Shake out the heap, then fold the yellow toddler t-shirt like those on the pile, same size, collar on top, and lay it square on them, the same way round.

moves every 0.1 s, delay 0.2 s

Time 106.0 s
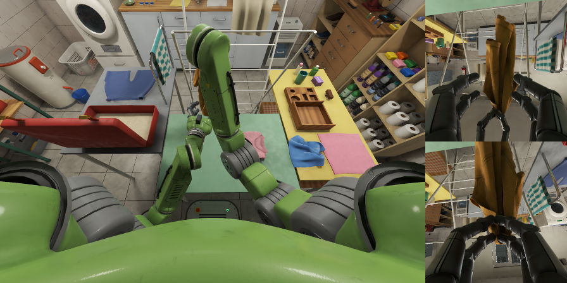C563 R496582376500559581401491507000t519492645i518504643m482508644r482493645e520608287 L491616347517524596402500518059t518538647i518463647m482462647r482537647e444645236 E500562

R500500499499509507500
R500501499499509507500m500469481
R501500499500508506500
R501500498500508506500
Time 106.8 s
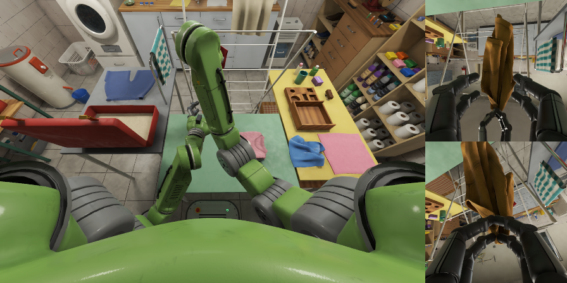C563 R496583376509562578409473532000t519493645i518502642m482508644r482492645e517605289 L491616347517524596402500518059t518538647i518463647m482462647r482537647e444645236 E500562

R500500499499509507500
R501500499499509507500
R501500498499508506500
R500500498499508506500
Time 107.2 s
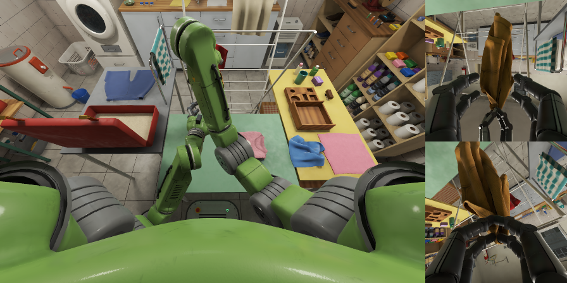C563 R496583376513564575417465544000t519493645i518502642m482508644r482492645e515604290 L491616347517524596402500518059t518538647i518463647m482462647r482537647e444645236 E500562

R500500499499509506500
R500500499499509507500m500470482
R501500499499509507500
R501500499499508506500
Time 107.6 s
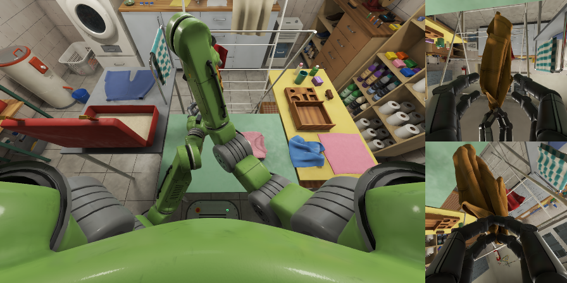C563 R496584376516567573426460554000t519493645i518502642m482508644r482492645e514602291 L491616347517524596402500518059t518538647i518463647m482462647r482537647e444645236 E500562

R501500499500508506500
R501500498500505504500
R501499498
hold
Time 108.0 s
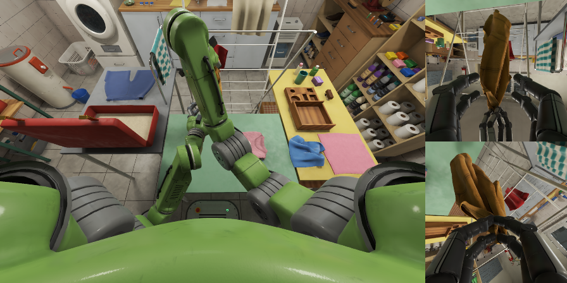C563 R496584376519569570437454563000t519493645i518502642m482508644r482492645e513601292 L491616347517524596402500518059t518538647i518463647m482462647r482537647e444645236 E500562

hold
hold
hold
hold
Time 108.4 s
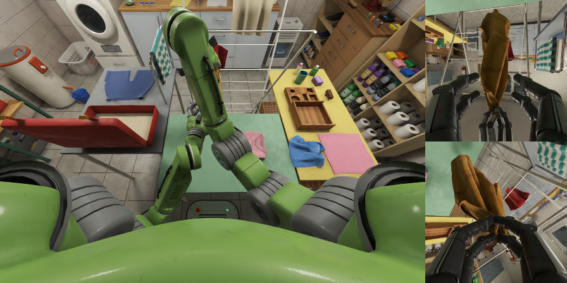C563 R496584376519569570437454563000t519493645i518502642m482508644r482492645e513600292 L491616347517524596402500518059t518538647i518463647m482462647r482537647e444645236 E500562

hold
hold
hold
hold
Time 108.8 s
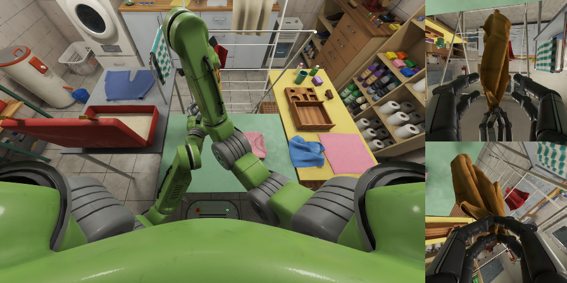C563 R496584376518569570437454563000t519493645i518502642m482508644r482492645e513600292 L491616347517524596402500518059t518538647i518463647m482462647r482537647e444645236 E500562

hold
hold
hold
hold
hold
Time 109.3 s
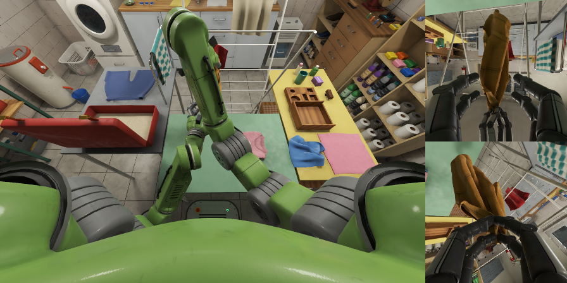C563 R496584376518569570437454563000t519493645i518502642m482508644r482492645e513600292 L491616347517524596402500518059t518538647i518463647m482462647r482537647e444645236 E500562

hold
R500499499501504503500
R500499499502507506500
R500499498502508507500
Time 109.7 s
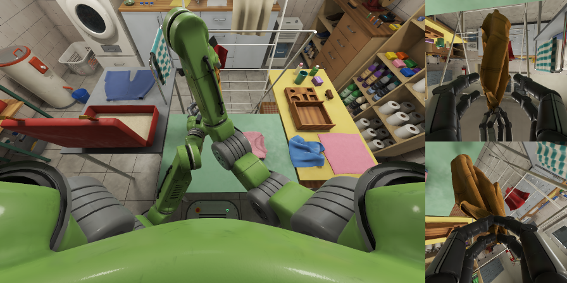C563 R496584376518569570437454563000t519493645i518502642m482508644r482492645e513600292 L491616347517524596402500518059t518538647i518463647m482462647r482537647e444645236 E500562

R500499498502509507500
R500499498503509507500
R500499498503508507500
R500499498502508507500
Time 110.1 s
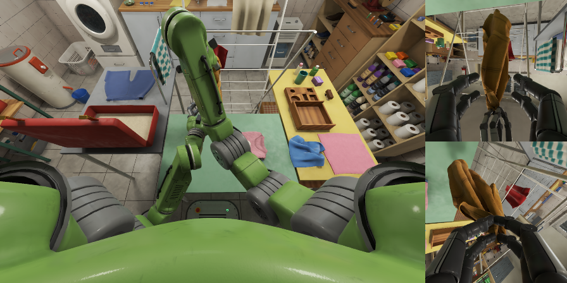C563 R496584376520569569450446568000t519493645i518502642m482508644r482492645e512600293 L491616347517524596402500518059t518538647i518463647m482462647r482537647e444645236 E500562

R500499499502509507500
R500500499502509507500
R500499498502508507500
R500498498503508507500
